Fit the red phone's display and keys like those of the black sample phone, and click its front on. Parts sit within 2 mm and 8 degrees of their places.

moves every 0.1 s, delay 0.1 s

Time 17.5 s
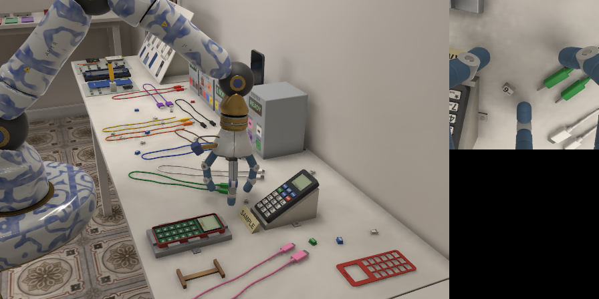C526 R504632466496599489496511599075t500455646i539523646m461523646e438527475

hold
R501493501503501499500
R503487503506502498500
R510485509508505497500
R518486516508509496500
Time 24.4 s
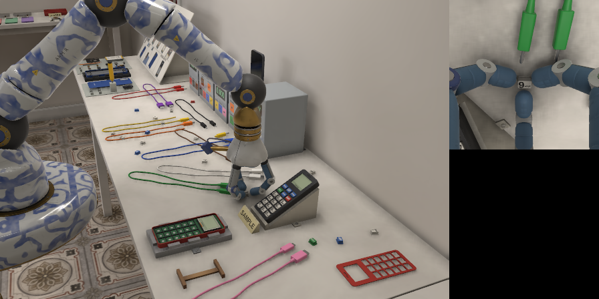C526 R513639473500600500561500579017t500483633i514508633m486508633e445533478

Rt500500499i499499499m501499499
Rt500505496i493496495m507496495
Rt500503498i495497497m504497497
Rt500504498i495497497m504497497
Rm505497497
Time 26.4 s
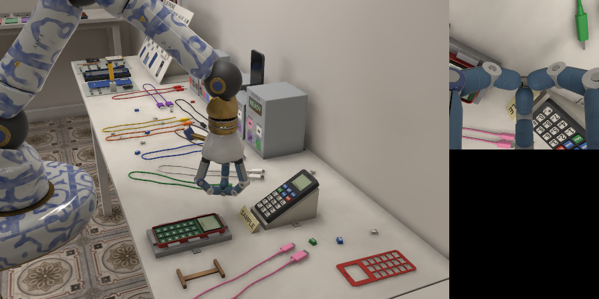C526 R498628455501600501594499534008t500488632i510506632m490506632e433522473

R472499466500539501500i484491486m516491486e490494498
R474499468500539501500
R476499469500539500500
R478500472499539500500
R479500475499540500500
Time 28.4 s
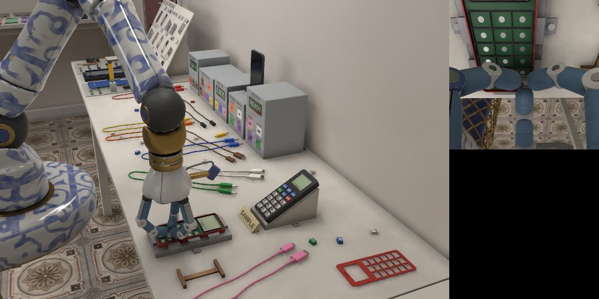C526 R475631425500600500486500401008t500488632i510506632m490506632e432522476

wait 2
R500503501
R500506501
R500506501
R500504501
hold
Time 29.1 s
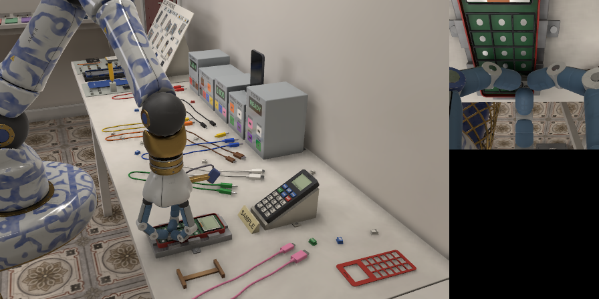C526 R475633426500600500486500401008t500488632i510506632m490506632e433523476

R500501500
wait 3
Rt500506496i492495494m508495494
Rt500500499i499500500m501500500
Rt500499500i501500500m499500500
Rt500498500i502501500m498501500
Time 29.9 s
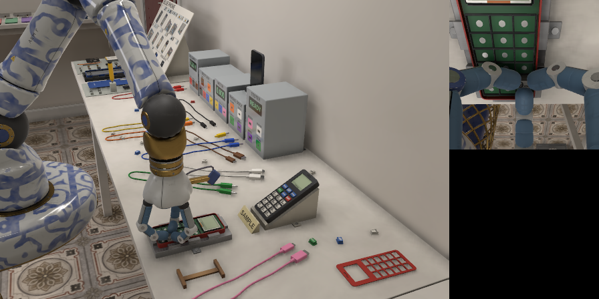C526 R475634426500600500486500401008t500488632i510506632m490506632e433523476

Rt500497500i503502500m497502500
Rt500496500i503502500m496502500
Ri503502500
hold
hold
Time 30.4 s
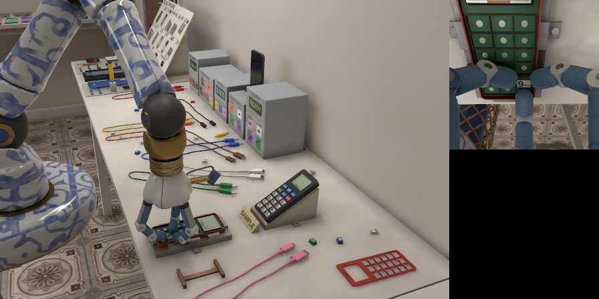C526 R475634426500600500486500401016t500484632i514508632m486508632e433523476

hold
R500495502500499500500
R501490507500496500500
R502489517500490500500
R504491527500485500500
R506493538500479500500
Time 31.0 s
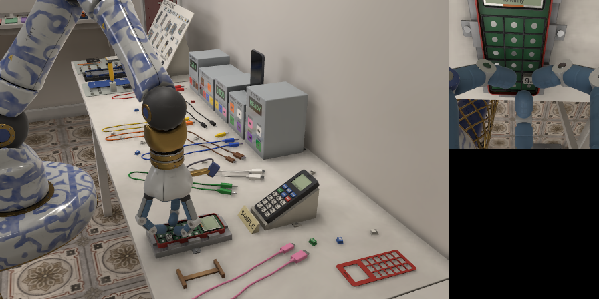C526 R475631429500600500493500400018t500483632i515509632m485508632e430521477

R508493547500473500500
R509495555500469501500
R509496559501467501500
R510498560501466500500
R509499560501466500500e491500514
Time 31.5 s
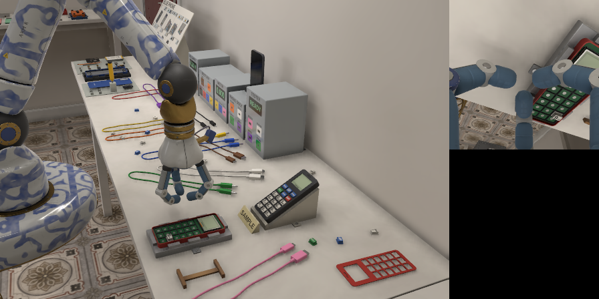C526 R479628454500600499540500408018t500483632i515509632m485508632e420517483

R509500560501466500500
R510500560501466500500
R509501560501466500500
R509502559500467501500
R508503555500470501500
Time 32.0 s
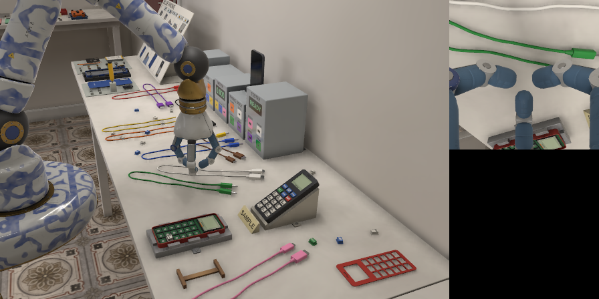C526 R484628485500600500586500449018t500483632i515509632m485508632e417518490

R507503548501473500500
R505503537502479500500
R504503527501484500500
R503504518501490500500
R502503512501494500500
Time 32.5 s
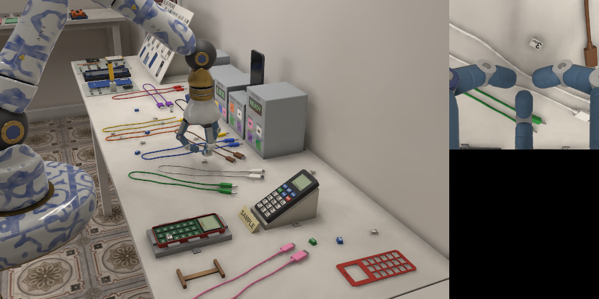C526 R487629508499600499600500491018t500483632i515509632m485508632e420523497

R501503506500497500500
R501503503500498499500
R500503501
hold
hold
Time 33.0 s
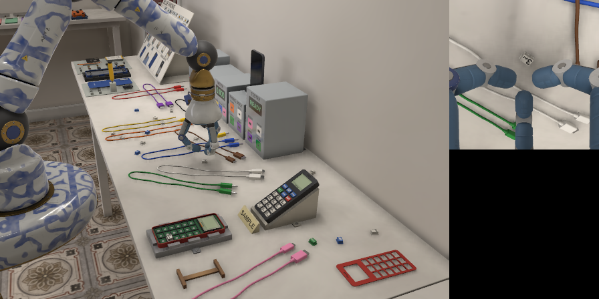C526 R487631511500600500600500498018t500483632i515509632m485508632e421524498

R500500500
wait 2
R500502500500507500500
R500504501500515500500
R500507503500523500500
R500508503500528500500e499508514
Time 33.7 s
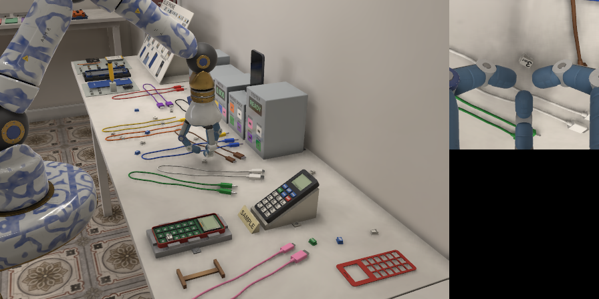C526 R487632512500600500599500483018t500483632i515509632m485508632e421525499

R500508503500528500500e499509514
R500507503500525500500e499507511
R500507502501519499500e500505508
R500507502501513499500
R500507501500507500500
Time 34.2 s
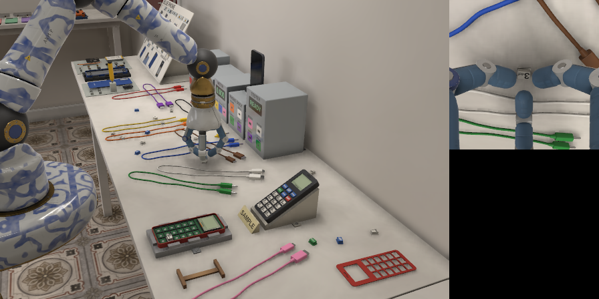C526 R487636513500600500583500444018t500483632i515509632m485508632e421528505

R500506500
R500505500
Rt500503500i498499500m502499500
R500502500t500505500i496498500m504498500
hold
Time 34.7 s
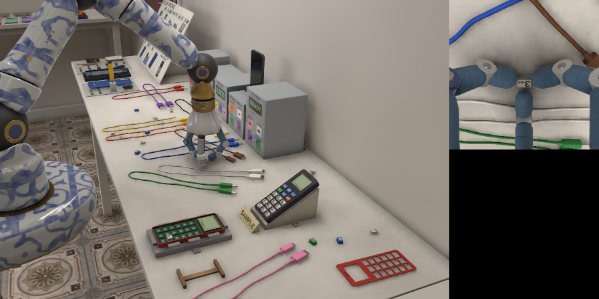C526 R487639514500600500580500440016t500484632i514508632m486508632e422530506

Rt500504500i496497500m504498500
Rt500501499i497498498m503498498
Rt500503498i495497496m506497496
Rt500502498i496498497m504498497
Rt500504498i495498497m505497497
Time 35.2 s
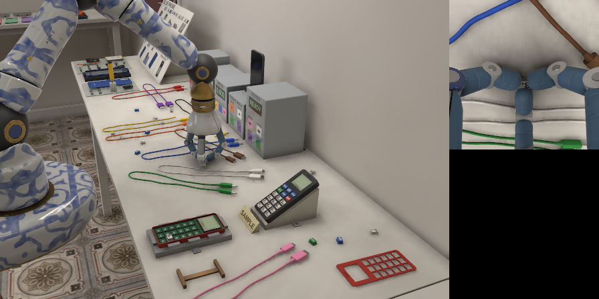C526 R487639513500600500580500440009t500488632i511506632m489506632e422530506

Ri494497497m506497497
Rt500505497i494497496m507496496
Ri493496495m507496495
R500499499t500506496i492496494m508495494
R500495498500499500500
R500491496500497500500t500507495i491495493m509494493
R499488489500492500500i490495493m510494493
R498487481500486500500t500508495i489494492m511494492
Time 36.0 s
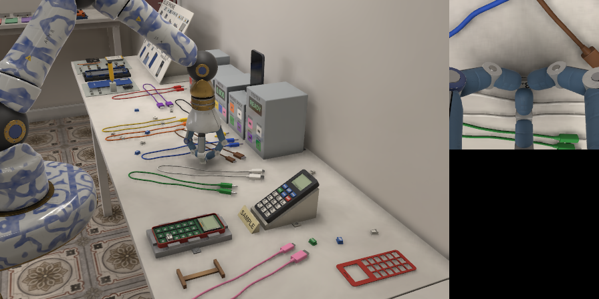C526 R487637512500600500582500443008t500488632i511506632m489506632e421529505

R497485470500478500500
R497484461500472501500t500509494i488494491m512493491
R496485453500467501500i487493490m513492490
R495488449499464501500t500510493m513492489
R495492447499462500500i486492489m514491489
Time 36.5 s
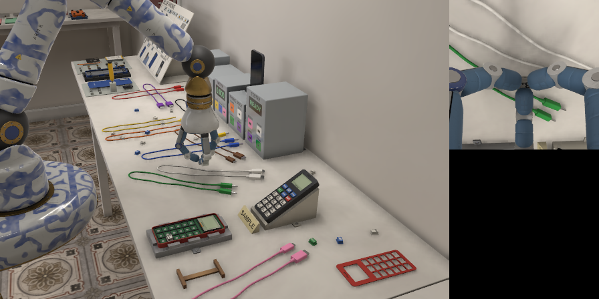C526 R486629493500600501599500486008t500488632i511506632m489506633e420521492

R495495445499461501500t500511492i485492488m515491488
R495497445499462501500m515491487
R495499444499462501500
R495500444500462501500
R495500444500461501500e504499478
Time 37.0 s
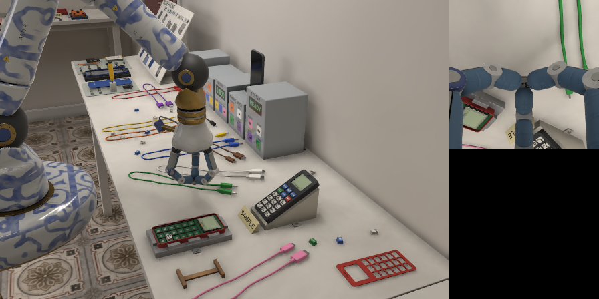C526 R483628465500600500585500552008t500488632i511506632m489506633e420515476

R495500444499461500500
R495501447499463500500
R496501451499466500500
R496502458500471500500
R497503468500477500500
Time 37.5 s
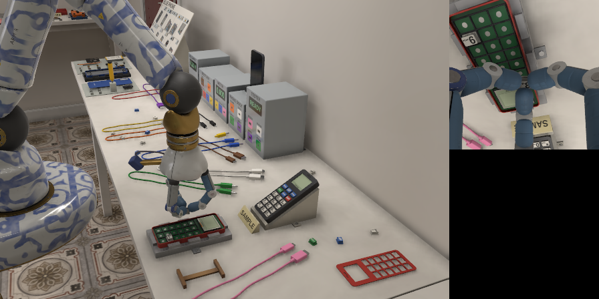C526 R481628439500600500541500591008t500488632i511506632m489506633e422515464

R498504477499484500500
R499505486499490500500
R499505492499494500500
R500505496
R500504499500499500500
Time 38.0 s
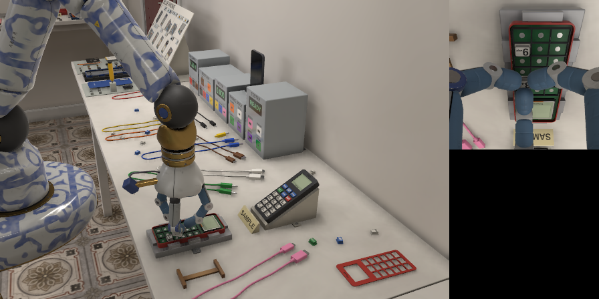C526 R480630428500600500514500599008t500488632i511506632m489506633e425516458

hold
R500501500
R500501500
hold
hold
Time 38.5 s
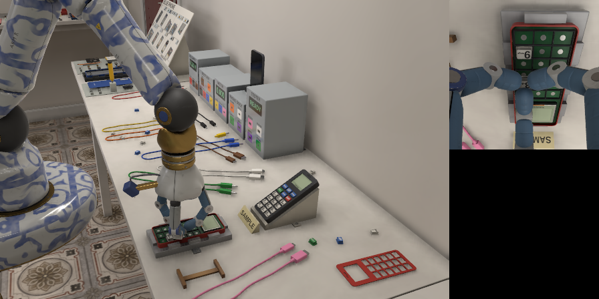C526 R480631428500600500514500599008t500488632i511506632m489506633e426517458

hold
R500502500
R500505499
R500505499
R500503499
R500501500
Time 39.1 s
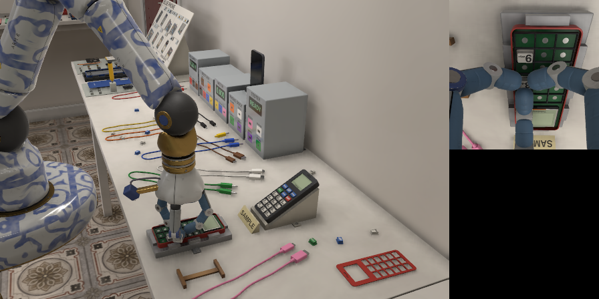C526 R480633428500600500514500599008t500488632i511506632m489506633e427517458

R500501500
hold
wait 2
Rt500505496i492496495m508495494
Rt500501500i499500500m501500500
Rt500499500i501500500m499500500
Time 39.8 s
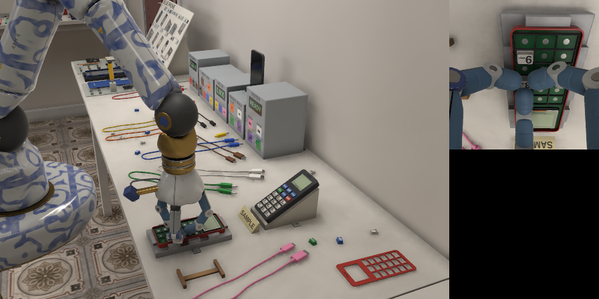C526 R480634428500600500514500599008t500488632i511506632m489506633e427518458

Rt500498500i502501500m498501500
Rt500497500i503502500m497502500
Rt500496500i503502500m496502500
hold
Rt500498500
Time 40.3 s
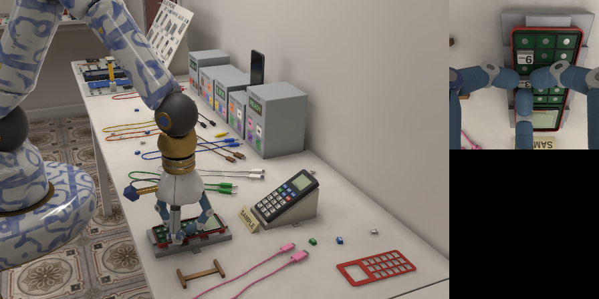C526 R480634428500600500514500599014t500485632i513508632m487508633e427518458

Rt500499500
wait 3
R498495504
R496490511
R490488524
R486490538
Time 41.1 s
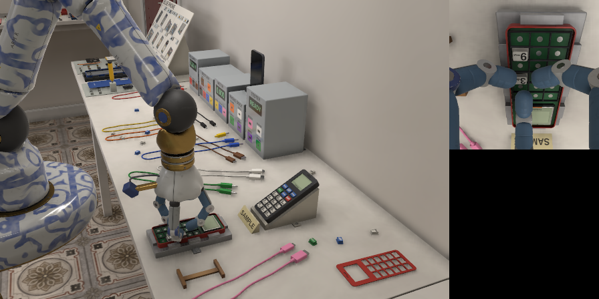C526 R479632429500600500514500599018t500483632i514508632m485508633e425516458

R481492550500499500500
R479494557
R477496560
R476497561501499501500
R477498561
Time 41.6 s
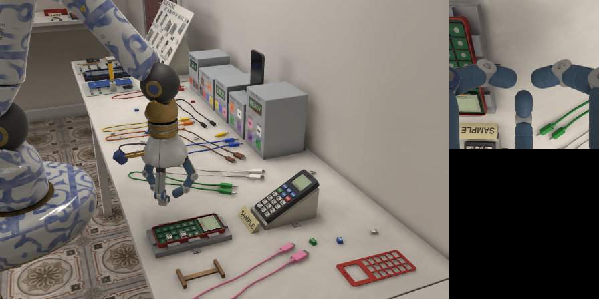C526 R471628452501600499513501599018t500483632i514508632m485508633e410511464

R477499561
R477500561
R477500561501499500500
R477501560
R477501561501499501500
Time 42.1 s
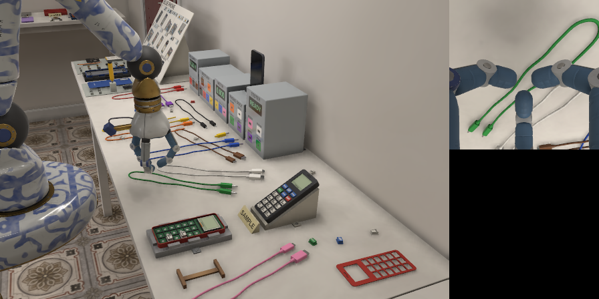C526 R457627486501600499512501599018t500483632i514508632m485508633e402509468

R477502561501499501500
R477503560
R479503553
R483504544
R489504531
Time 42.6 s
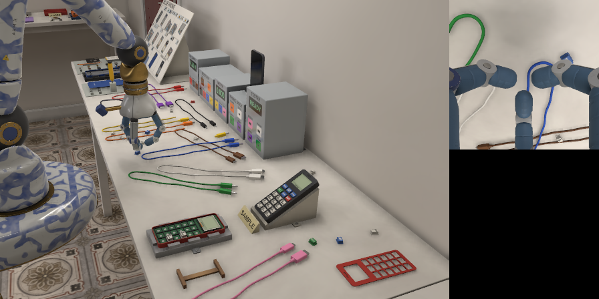C526 R445629516500600499510501599018t500483632i514508632m485508633e402510477

R493505520501499501500
R497504511
R499503506501500500500
R499502502
R499502500e498500503
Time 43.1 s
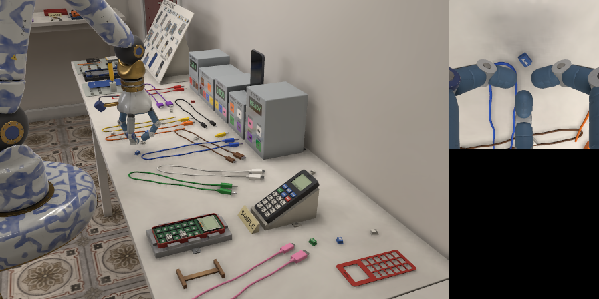C526 R442631526500600499510501600018t500483632i514508632m485508633e404512482

hold
hold
hold
R500507499500495500500
R499513498500491500500
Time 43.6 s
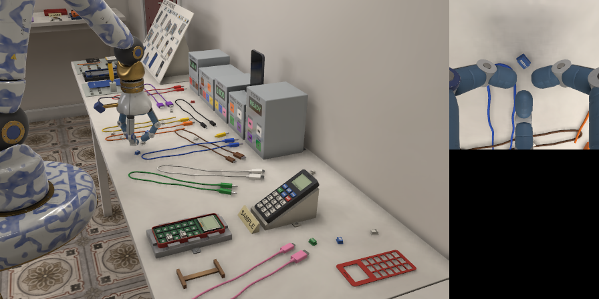C526 R442631526500600500510500599018t500483632i514508632m485508633e403512483

R499515498500491500500
R499512498500494500500
R500509499500497500500
R500507499
R500505499
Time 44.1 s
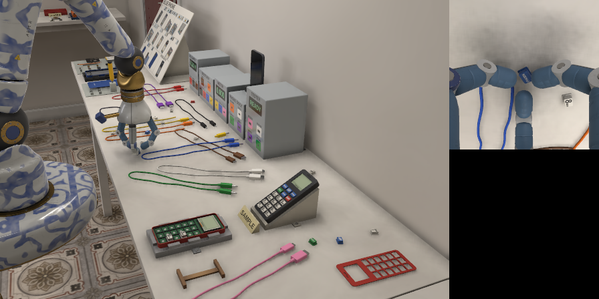C526 R441638525500600500498500600018t500483632i514508632m485508633e407513486

R500503500
hold
hold
Rt500503500i498499500m503499500
Rt500505500i496498500m505498500
hold
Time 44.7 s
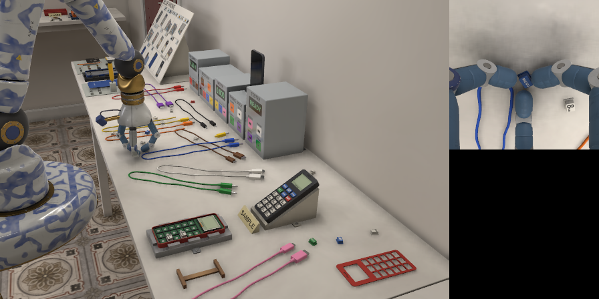C526 R441639525500600500498500600017t500484632i514508632m485508633e407514487

Rt500504500i496498500m504497500
Rt500505497i493496495m507495495
Rt500510493i486492489m514492488
Rt500513490i483490485m517490484
Rt500511491i484491486m516491486
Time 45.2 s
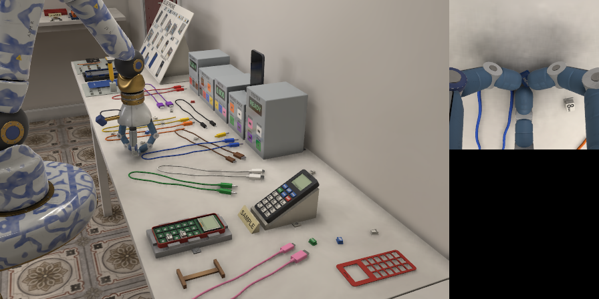C526 R441639525500600500498500600008t500488633i511506633m490506633e407514487

Rt500510492i485491488m515492487
Ri486492489m514492489
Rt500509493i487492489
Ri488492490m513493490
R501496498500501500500t500508494
R502491496500503500500i488493490m512493490
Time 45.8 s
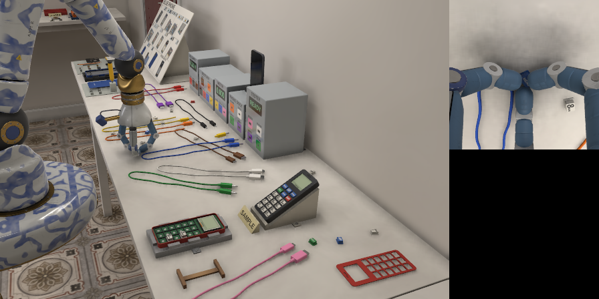C526 R441639525500600500498500600008t500489633i511506633m490506633e407514487

R504488490500507500500
R508487483500513500500
R513487474500520500500
R517486465500527500500
R520487458500532500500
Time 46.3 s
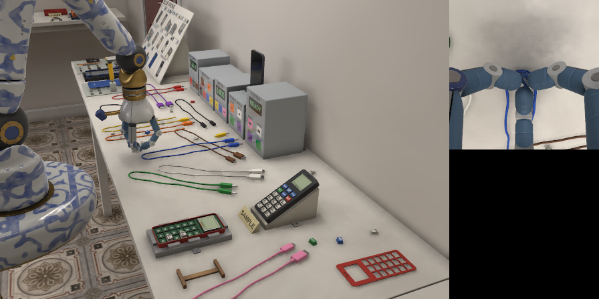C526 R445633518500600500517500599008t500488633i511506633m490506633e404511481

R522488453500536500500
R523491451499537500500
R524493450499537500500
R524496449499537500500
R525498449499537500500
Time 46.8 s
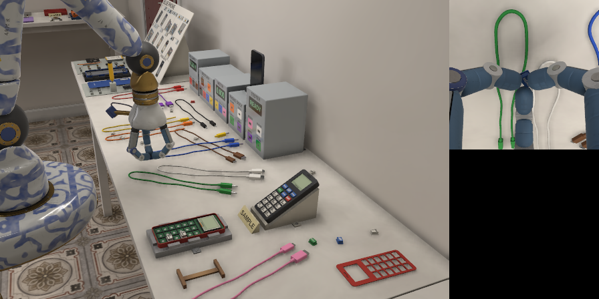C526 R456628495500600501571500570008t500488633i511506633m490506633e402509472

R525500449499537499500
R525500449499537499500
R524500449499537500500
R524501449499537500500
R524501449499537499500
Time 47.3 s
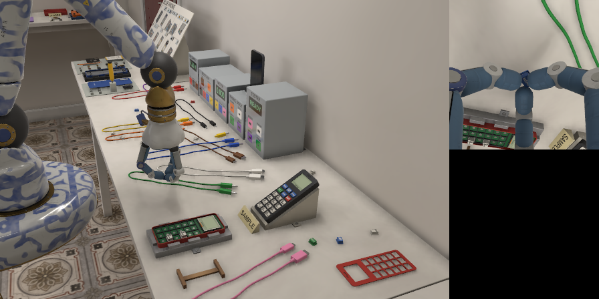C526 R467627471500600501599500517008t500488633i511506633m490506633e409510469

R523501451499536499500e525509503
R520501457499531500500e525510503
R518501464499526500500
R513502472499520499500i488493491m513494490
R509504480499514499500
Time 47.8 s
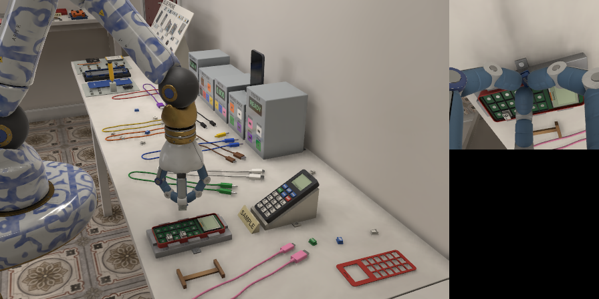C526 R480628445499600501588501452008t500488633i511506633m490506633e422515469

R506505488499509499500
R503506493499505500500
R502504497
R501503499500501500500
R500502499
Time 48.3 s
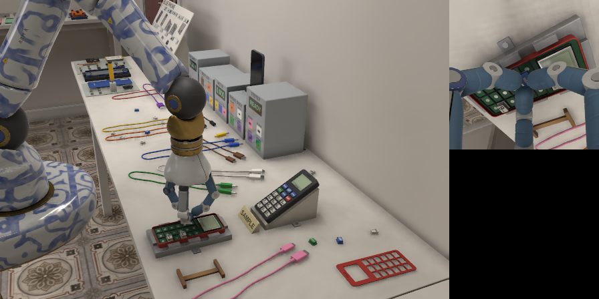C526 R483630438500600500579500439008t500488633i511506633m490506633e427518469

R500502500
hold
hold
hold
R499502500
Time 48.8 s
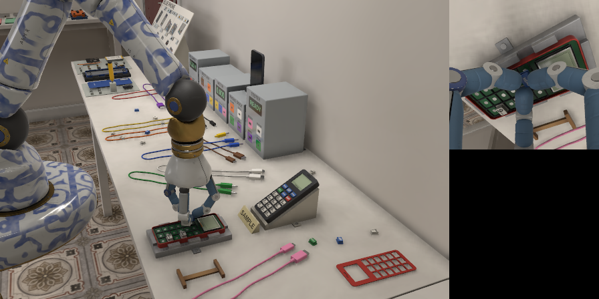C526 R483631438500600500579500438008t500488633i511506633m490506633e428518469

R499505500
R499506500
R500504500
R500502500
R500501500
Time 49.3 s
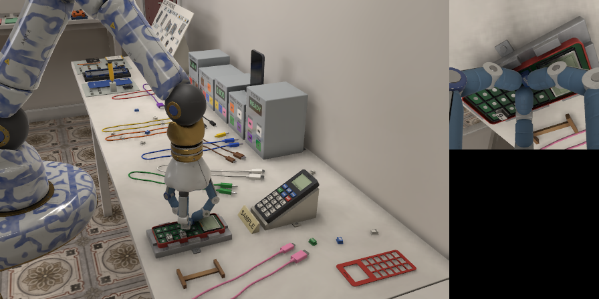C526 R483633438500600500579500438008t500489633i511506633m490506633e429519469

hold
hold
R500501501
hold
R500501501
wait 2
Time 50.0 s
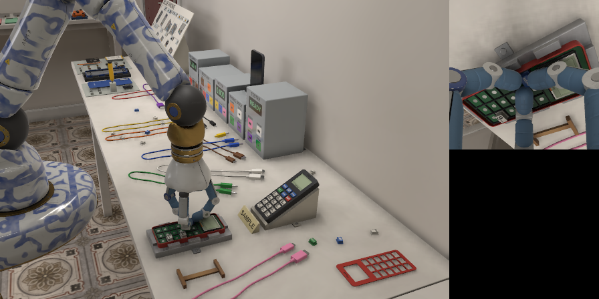C526 R483634439500600500579500438008t500489633i511507633m490506633e429519469

Rt500504497i494496496m507497496
Rt500499500i499500500m501500500
Ri501500500m499500500
Rt500498500i502501500m498501500
Rt500497500i503502500m497502500
Rt500496500i504502500m496503500
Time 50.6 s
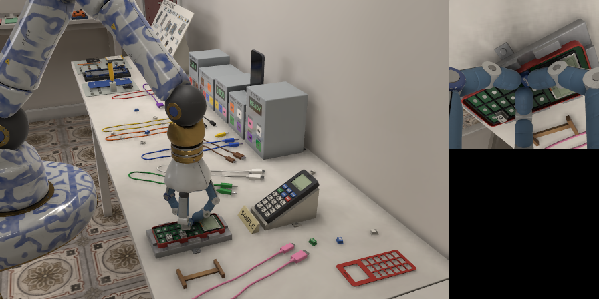C526 R483634439500600500579500438011t500487633i512507633m489506633e429519469

Rm497502500
Rt500498500
Rt500499500
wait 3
R499495503500498500500
R497490508500497500500
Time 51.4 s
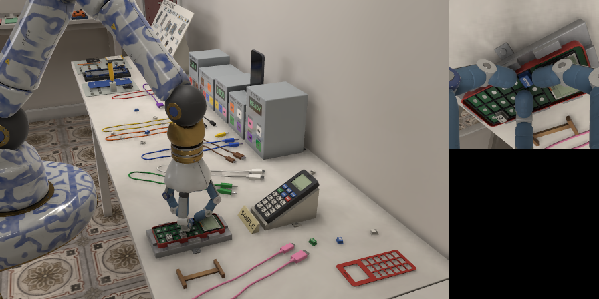C526 R483634439500600500579500439018t500483633i515509633m485509633e429519469

R492489520500494500500
R487491532500490500500
R483492544500486500500
R480493552500483500500
R479494557501482500500
